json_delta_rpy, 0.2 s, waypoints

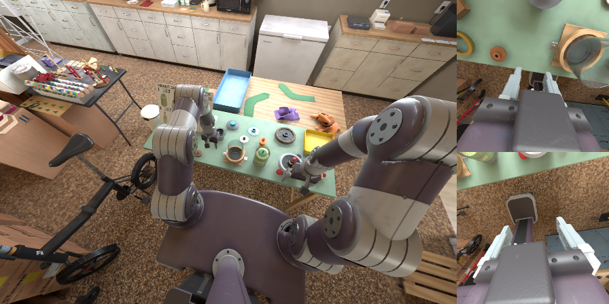R 301 -204 296, 1 0 -100, 0 -100 0, 94. L 470 252 143, 0 -1 -100, 0 -100 1, 47. Base. Camera 7 18 937, 48 14 -87, 27 -96 0

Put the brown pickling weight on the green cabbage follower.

{"left": {"position": {"x": -6.5, "y": 48.9, "z": -24.0}, "rotation": {"roll": 0.5, "pitch": -0.2, "yaw": 0.0}}}
